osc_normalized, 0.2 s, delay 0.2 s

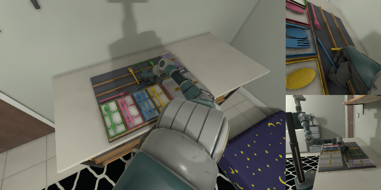R 388 -537 3, 5 2 -100, 95 31 6, 6, tips 17 32 106, 18 63 108, 6 44 74, -10 40 66, -21 39 60. Base. Head -56 55. Camera 91 -65 657, 32 -47 -82, -83 -56 0

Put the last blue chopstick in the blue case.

[0.000, 0.000, 0.000, 0.000, 0.000, 0.000, 1.00, 0.000, 0.000, 0.000, 0.001, -0.022, 0.001, 0.000, 0.000, 0.000, 0.000, 0.000, 0.000, 0.000, 0.000, 0.000, 0.000, 0.000, 0.000, 0.000, 0.000]
